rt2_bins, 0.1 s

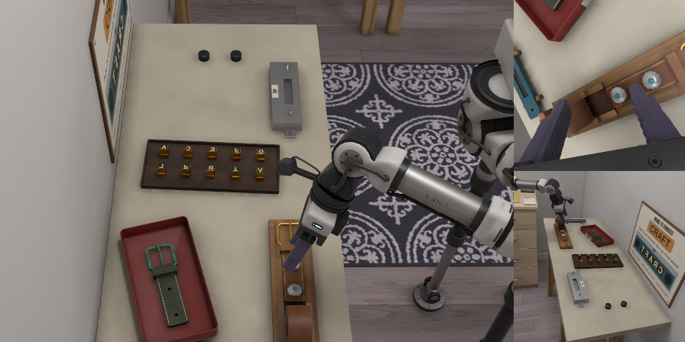R 628 241 916, 39 21 -90, -28 -90 -33, 60. Camera 757 931 1990, -5 -63 -78, -100 5 3

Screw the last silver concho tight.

0 128 125 133 114 112 162 117
